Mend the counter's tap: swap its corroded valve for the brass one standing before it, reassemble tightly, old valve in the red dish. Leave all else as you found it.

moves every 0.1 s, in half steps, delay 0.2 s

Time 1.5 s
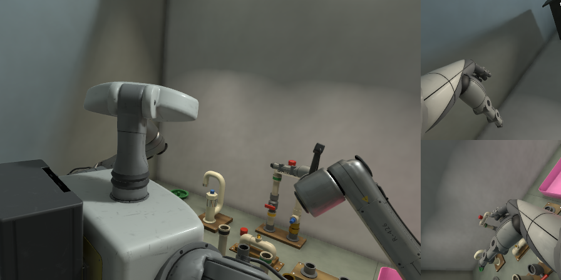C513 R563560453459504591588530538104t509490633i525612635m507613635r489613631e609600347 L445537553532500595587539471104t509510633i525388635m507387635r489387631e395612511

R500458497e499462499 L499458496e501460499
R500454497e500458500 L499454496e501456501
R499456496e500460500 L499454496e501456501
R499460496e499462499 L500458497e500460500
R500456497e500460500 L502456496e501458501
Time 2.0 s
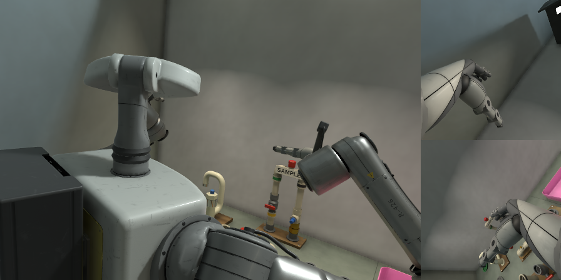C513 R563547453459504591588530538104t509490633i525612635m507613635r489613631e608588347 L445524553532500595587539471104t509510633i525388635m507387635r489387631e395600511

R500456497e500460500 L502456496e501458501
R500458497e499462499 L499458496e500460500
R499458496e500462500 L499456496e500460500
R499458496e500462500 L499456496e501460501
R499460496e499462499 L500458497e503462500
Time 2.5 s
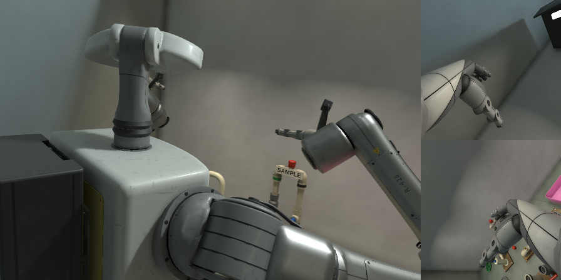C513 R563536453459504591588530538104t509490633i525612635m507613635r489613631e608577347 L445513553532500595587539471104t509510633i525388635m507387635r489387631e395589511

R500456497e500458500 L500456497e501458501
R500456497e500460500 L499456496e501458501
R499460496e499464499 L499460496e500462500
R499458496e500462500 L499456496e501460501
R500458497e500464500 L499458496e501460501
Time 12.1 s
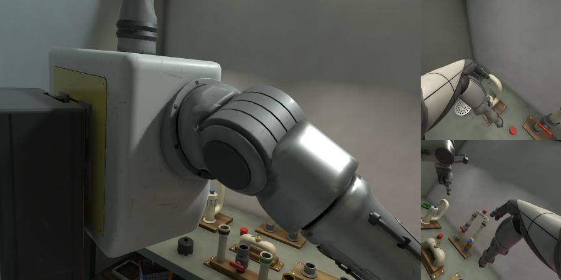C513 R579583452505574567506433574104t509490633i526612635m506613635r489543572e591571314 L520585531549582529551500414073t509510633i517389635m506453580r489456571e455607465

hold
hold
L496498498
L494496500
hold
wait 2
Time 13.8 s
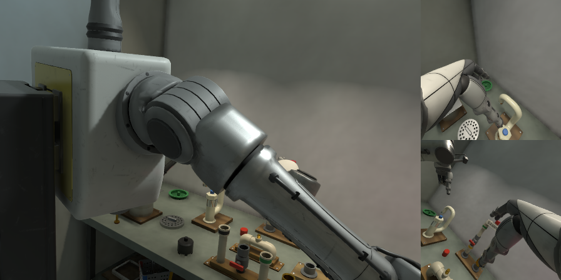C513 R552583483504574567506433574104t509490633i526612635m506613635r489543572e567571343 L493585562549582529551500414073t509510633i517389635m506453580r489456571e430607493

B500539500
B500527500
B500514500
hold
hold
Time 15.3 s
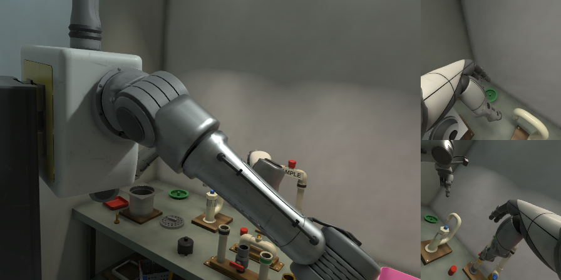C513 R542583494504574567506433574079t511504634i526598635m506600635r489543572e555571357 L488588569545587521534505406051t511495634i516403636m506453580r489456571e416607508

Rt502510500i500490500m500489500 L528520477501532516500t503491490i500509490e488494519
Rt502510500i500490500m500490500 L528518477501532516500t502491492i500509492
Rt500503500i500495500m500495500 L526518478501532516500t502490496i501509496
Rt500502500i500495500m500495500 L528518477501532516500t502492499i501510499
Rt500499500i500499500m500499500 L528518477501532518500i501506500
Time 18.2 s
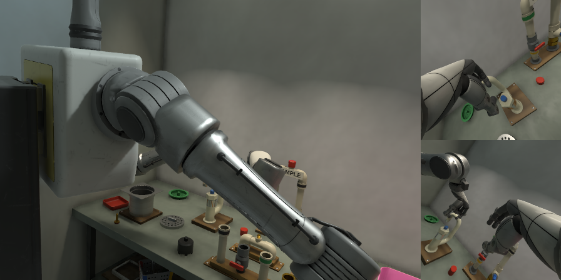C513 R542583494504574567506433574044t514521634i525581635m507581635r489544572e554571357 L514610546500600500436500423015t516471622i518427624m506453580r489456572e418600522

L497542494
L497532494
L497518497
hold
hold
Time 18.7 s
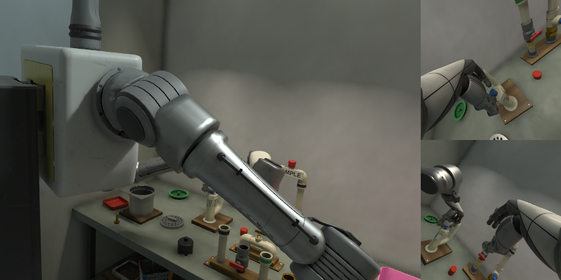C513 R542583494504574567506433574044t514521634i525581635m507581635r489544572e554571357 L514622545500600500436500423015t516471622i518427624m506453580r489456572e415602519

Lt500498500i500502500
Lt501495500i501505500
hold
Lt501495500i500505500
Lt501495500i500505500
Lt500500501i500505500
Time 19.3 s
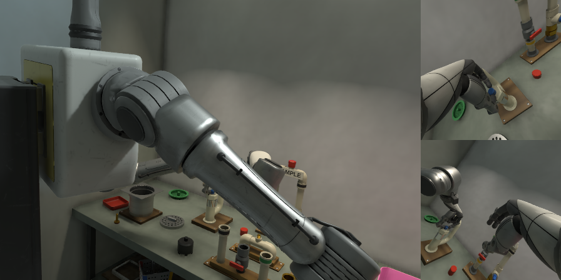C513 R542583494504574567506433574044t514521634i525581635m507581635r489544572e554571357 L514622545500600500436500423008t517467622i519432624m506453580r489456572e415602519

Lt500501500i501505500
Lt501493497i501506497m500499500r500500499
L499496499t502480493i503516491m500500497r500500497
L499490499t503470487i505525484r500500497
L499484499t504469485i506526482m500500496r500500497e505494511
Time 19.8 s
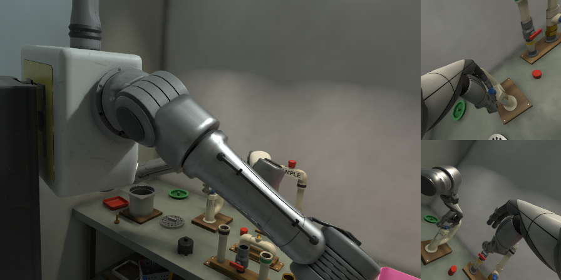C513 R542583494504574567506433574044t514521634i525581635m507581635r489544572e554571357 L514622545500600500436500423004t517465622i519436624m507453580r489456571e415602519

R497498500 L499480499t504469485i506528482m500500497r500500497
L500476500t504469484i506528481m500500497r500500497
L500470500t503469484m500500497r500500497
L499476499t504469485m500500497r500499497
L499486499t503470485m500500497r500499497
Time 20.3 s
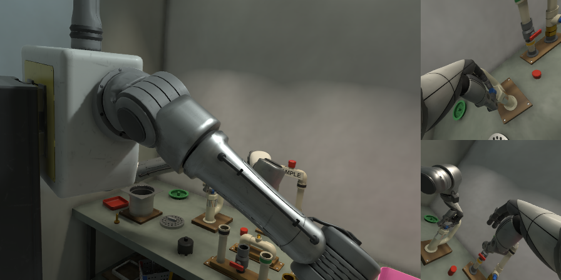C513 R542583495504574567506433574044t514521634i525581635m507581635r489544572e555571357 L514619545500600500436500423001t518463622i519437624m507453574r489456566e416601520

L497486500t503470485m500500497r500499497
L497486500t503470485m500499497
L497486500t503470486r500499498
L497488500t503470486m500499498
L497492500t503470486m500499499r500499499
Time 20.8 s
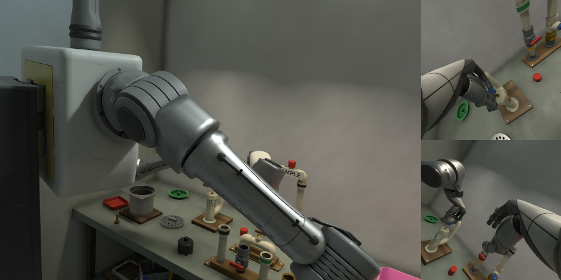C513 R542583495504574567506433574044t514521634i525581635m507581635r489544572e555571357 L514615545500600500436500423002t518463621i519437624m507453569r489455561e417601521

Lt503470486
Lt503470486
Lt503470486
L496498496t503472487i506527482
L489496483t502477491i504522486
L483496467t502480493i504519489
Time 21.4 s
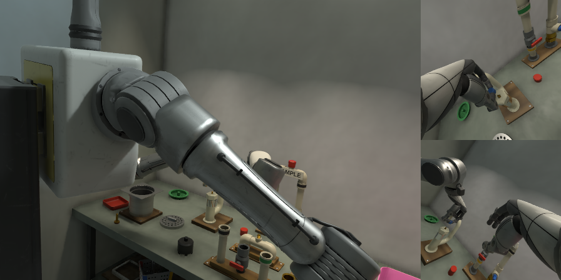C513 R542583495504574567506433574044t514521634i525581635m507581635r489544572e555571357 L514613545500600500436500423002t518463622i519437624m507451568r489454560e417601521

L472496444t501482494i503517490
L464500427t502484494i503516491
L464522427t501485495i503515492e471522464
L469546435t501486495i503514493e463522464
L479574457t501486495e457520466
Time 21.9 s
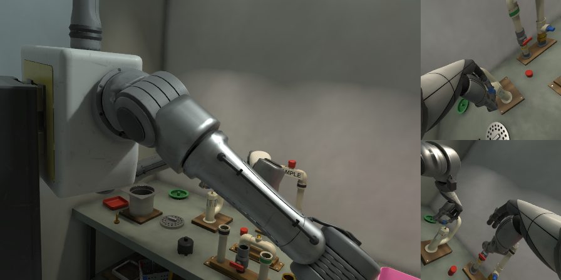C513 R542583495504574567506433574044t514521634i525581635m507581635r489544572e555571357 L508614531501600500436501423003t517463622i519436624m507451568r489454560e412606514

L488594476t501487495i502513493e457516469
L492604486t501487495e460514472
L492604488t501487496e465512475
L492596488t501487496i502512494e471510478
L492586488t501488496e479506481
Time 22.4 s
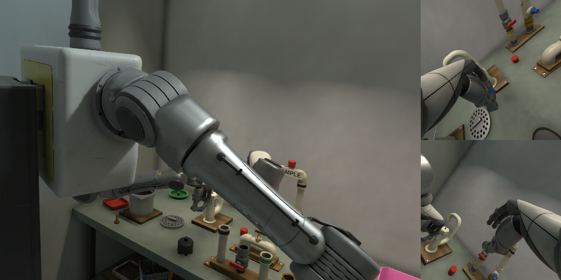C513 R542583495504574567506433574044t514521634i525581635m507581635r489544572e555571357 L504637522500600500436500423003t517464622i519436624m507451568r489454560e401610505

L496566493t501488496
L497544497t501488496
L497520500t501488496
Lt501488496
Lt501488496
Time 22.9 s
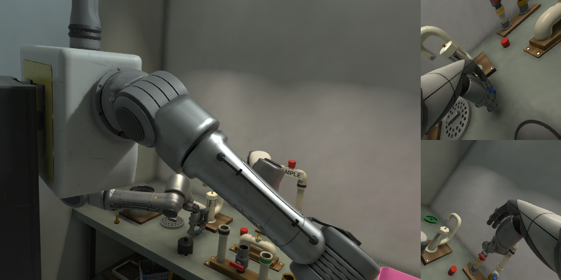C513 R542583495504574567506433574044t514521634i525581635m507581635r489544572e555571357 L503655520500600500436500423003t517464623i519436624m507451568r489454560e398611502

Lt501488496
Lt501491497i502509496
Lt500497499i500503499
Lt500501500i500499500
hold
hold
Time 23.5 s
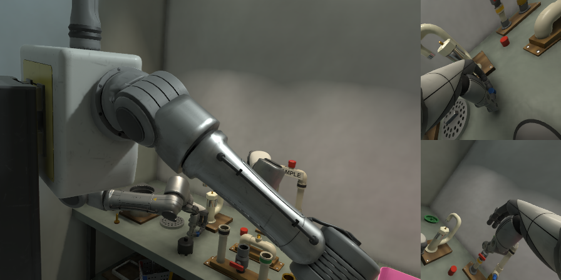C513 R542583495504574567506433574044t514521634i525581635m507581635r489544572e555571357 L503655521500600500436500423005t517464623i518435624m507451568r489454560e398611502

Lt500501500i500500499
Lt500503500i500497500
Lt499507499i499493499m500501504r500501503
Li499493500m500501506r500502506
L497486500t499503500i499496500m500500506r500503507
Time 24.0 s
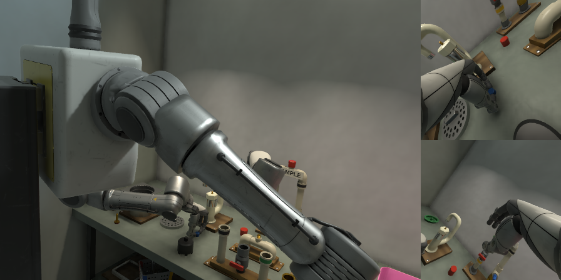C513 R542583495504574567506433574044t514521634i525581635m507581635r489544572e555571357 L503655521500600500436500423011t516469622i518431624m507452569r489454561e398611502

L497472500i500499500m500500507r500501506
L497460500t500499500m500500506r500500505
L499456499m500501504
L500470500m500500502r500500502
Lm500500501
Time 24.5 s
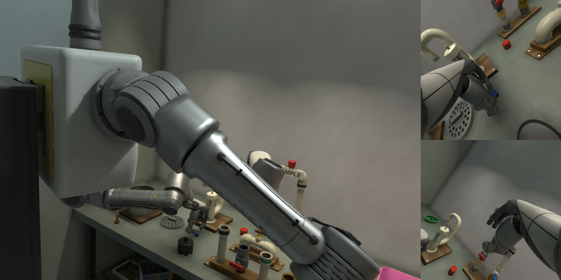C513 R542583495504574567506433574044t514521634i525581635m507581635r489544572e555571357 L502649521500600500436500423016t516472622i518427624m507453579r489456570e398611502

hold
hold
Lt500501501i500499502
Lt498507507i498490508
Lt496520512i498476512
Lt494531510i499471509
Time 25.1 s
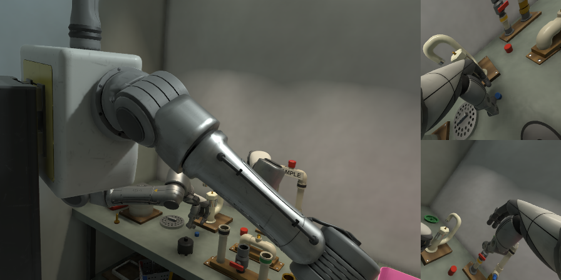C513 R542583495504574567506433574044t514521634i525581635m507581635r489544572e555571357 L503647521500600500436500423017t516472623i517426625m507453580r489456571e399611502

Lt495528503i501478502
Li501487498
Lt499508498
Li500494498
hold
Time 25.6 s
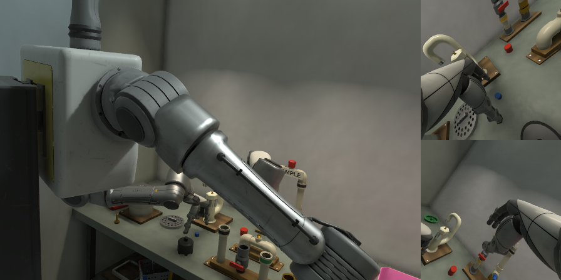C513 R542583495504574567506433574044t514521634i525581635m507581635r489544572e555571357 L503647521500600500436500423070t509508633i516390635m507453580r489456571e399611502

L497490500499498499500t501494501i500504501
L497474503497492494500t502490501i500506501
L498452507497484491500t502489501i500508500e509502497
L498430510496478487500t502490500i500505499e517502495
L500416511493472484500t502491500i500503498e524504488
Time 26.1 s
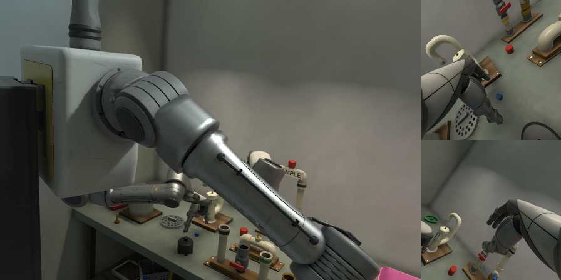C513 R542583495504574567506433574044t514521634i525581635m507581635r489544572e555571357 L503643521503600499439501420060t510502634i516398637m507453580r489456571e399611502

L500408514492468483500t502491500i500504499e533504483
L501410518495468483500t502491500i500507500e540502487
L502420523495468483500t501492500i500510500e538494511
L506440538493468484500t501498500i500505500e533488529
L512462563493468484500t500498500i500504500e530488523
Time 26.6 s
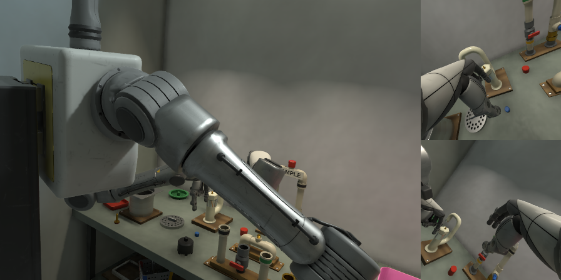C513 R542583494504574567506433574044t514521634i525581635m507581635r489544572e555571357 L504619526521598496466503406038t513486634i516409636m507453580r489456571e407612500

L516484573493470484500t500502500i500501500e528492512
L518496571493474484500t500496499i500507499m500500499r500500499e524494508
L517512556497480489500t500501500i500502500m500500501r500501500e517496506
L519532532499488493500t500501500i500502500m500500501r500500501e504496513
L519546512502494496500t500501500i500499500r500500501e492494518
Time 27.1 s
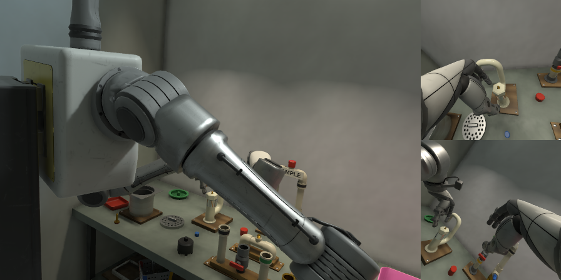C513 R542583495504574567506433574044t514521634i525581635m507581635r489544572e555571357 L509614542534594496490499400033t513483634i516416635m507453580r489456571e413609503

L516546502t500499500e492496515
L510532499e497498506
hold
hold
L497498500
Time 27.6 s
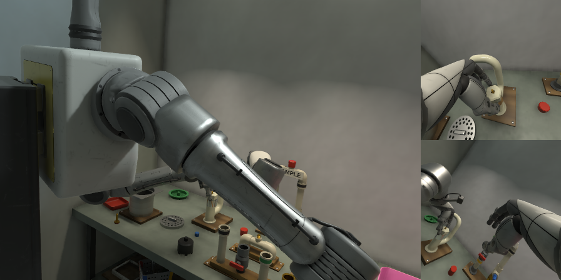C513 R542583495504574567506433574044t514521634i525581635m507581635r489544572e555571357 L514624544536593498494500400034t513484634i516415635m507453581r489457572e412609506

hold
Lt501498500i500503500
Lt501496500i500505500
hold
Lt501497500i500504500
Lt501497500i500504500
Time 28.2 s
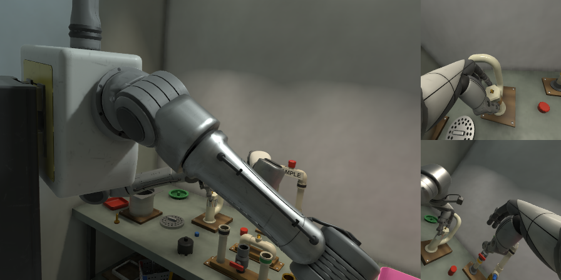C513 R542583495504574567506433574044t514521634i525581635m507581635r489544572e555571357 L514624545536593498494500400028t513481634i516419635m507453581r489457572e412609506

Lt501497500i500504500
Lt501496500i500504500
Lt500501500i500504500
L497498500t501492499i501508499m500500499r500500499
L497494500t502474493i503524493m500500497r500500497
L497488500t505458485i506538484m500500496
L497480500t505455482i506541480r500500497
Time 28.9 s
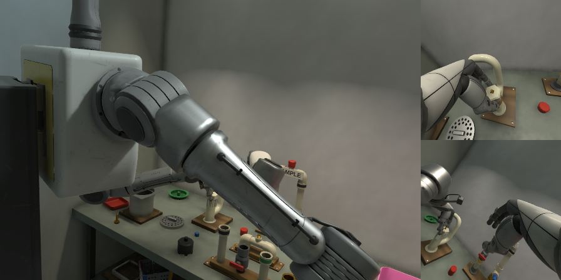C513 R542583495504574567506433574044t514521634i525581635m507581635r489544572e555571357 L514624544536593498494500400022t514477634i517425635m507453579r489457570e412609506

L497472500t506454481i508543479m500500497r500500497
L497466500t506454481m500500497r500500497
L497462500t505454481m500500497r500500497
L497456500t506454481m500500497r500499497
L497456500t505454481m500500497r500499497
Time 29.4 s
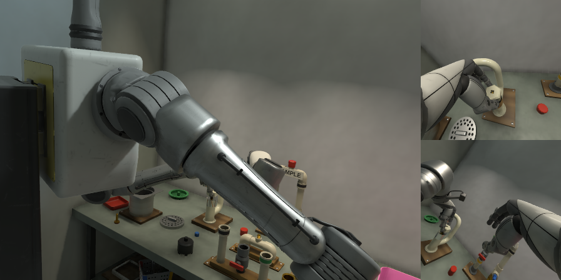C513 R542583495504574567506433574044t514521634i525581635m507581635r489544572e555571357 L514618544536593498494500400021t514476634i516425635m507453574r489457565e414608507

L496460498t505454481m500500497r500499497e514492515
L496476498t505455481m500500497
Lt505455481m500499497r500499498
L499504501t505455481
Lt505455481i508544479r500498499
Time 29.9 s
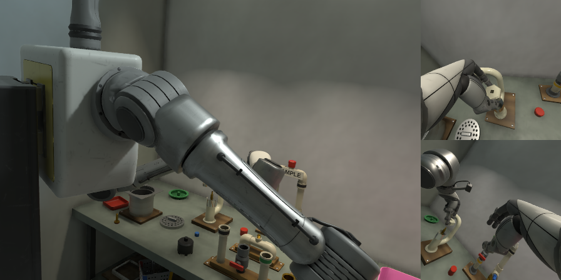C513 R542583495504574567506433574044t514521634i525581635m507581635r489544572e554571357 L513610544536593498494500400021t514475634i516425635m507452569r489455561e417607509

Lt504455481
Lt505455481
L497500494t504456481
L501500475t504456481
L504498449t504456481e510506482
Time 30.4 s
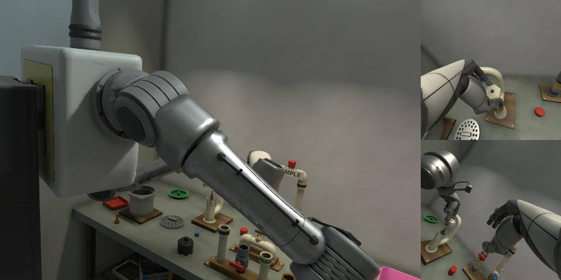C513 R542583495504574567506433574044t514521634i525581635m507581635r489544572e555571357 L514611544536593498494500400021t514475634i517424635m507452568r489453560e417607509

L508498421t504456482e510502493
L510502405t504456482e512502486
L508518404t504456482e509510466
L508540413499502501500t504456482
L506568437t504456482
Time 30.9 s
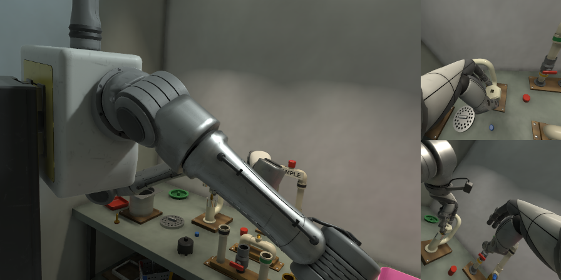C513 R542583495504574567506433574044t514521634i525581635m507581635r489544572e555571357 L516613524536593499494501400021t514475634i517424635m507452568r489453560e419609503

L502590462t504456482e470514471
L499602476499502499500t504456482e465508486
L499602482t504456482e470500515
L499596484t504456482e480500516
L497586489t504456482e486502502
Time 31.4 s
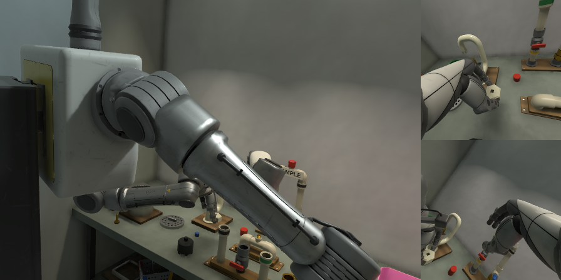C513 R542583495504574567506433574044t514521634i525581635m507581635r489544572e555571357 L518639512536593498493500400021t514475634i517424635m507452568r489453560e412611497

L497566491t504456482
L496544496t504456482
L497520500t504456482
Lt504456482
L499500501t504456482
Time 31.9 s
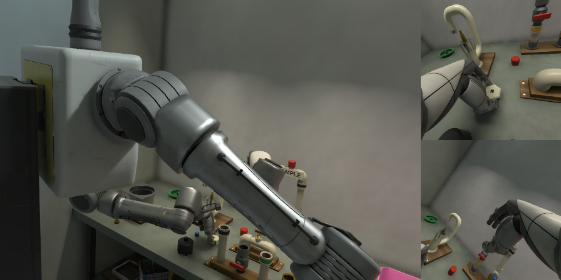C513 R542583494504574567506433574044t514521634i525581635m507581635r489544572e555571357 L517653510536593498493500400021t514475634i517424635m507452568r489453560e410612496

Lt504456482
Lt502466488i505535486
Lt500488497i501513497
Lt500501500i500499500
hold
Li500499500
Lt500499500
Lt500502500i501498500
Lt499507500i500493500m500501503r500501503
L497496500t498510500i500489500m500501507r500503506
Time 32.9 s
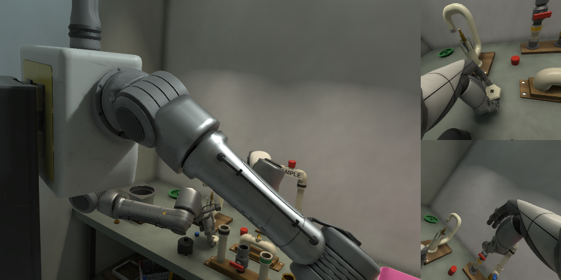C513 R542583494504574567506433574044t514521634i525581635m507581635r489544572e555571357 L518653510536593497493500400025t514478634i517421635m507452568r489453560e410612496

L492482500i499493500m500502508r500503507
L486462502t500503500i500499500m500500507r500502507
L482436504500500497500t500498500i500503500m500500505e491498511
L480418508500498494500r500500503e494498514
L481406515500492492500e500498511
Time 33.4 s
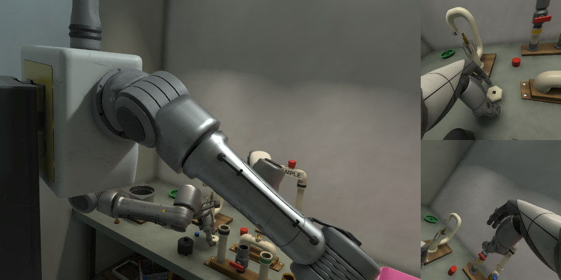C513 R542583494504574567506433574044t514521634i525581635m507581635r489544572e555571357 L516647511536593497493500400037t513486634i516413635m507453578r489457569e408612497

L484400524500488486500t500499500m500500501e504496510
L486402535502486482500e503496511
L483412549501486480500e498496516
L478442570501486480500e482494525
L473474591502486482500e465492530
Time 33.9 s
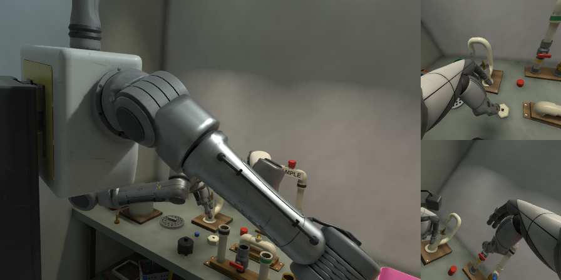C513 R542583494504574567506433574044t514521634i525581635m507581635r489544572e555571357 L512622517548588501502501400034t513484634i517415635m507453580r489457571e407611500

L470506597502486482500e453492526
L475530587502486482500e451494518
L497548564502490487500
L516558537502494493500
L526552516
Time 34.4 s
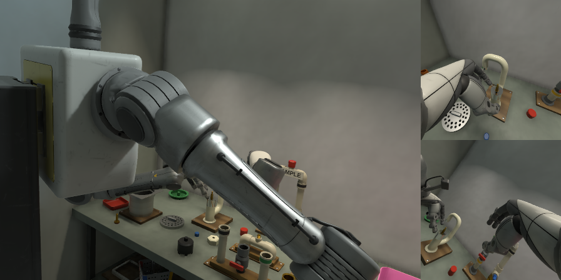C513 R542583495504574567506433574044t514521634i525581635m507581635r489544572e555571357 L507620540561579508514500401033t513484634i517415635m507453580r489457571e397610506

L525540506
L514520500
L501506499
hold
hold
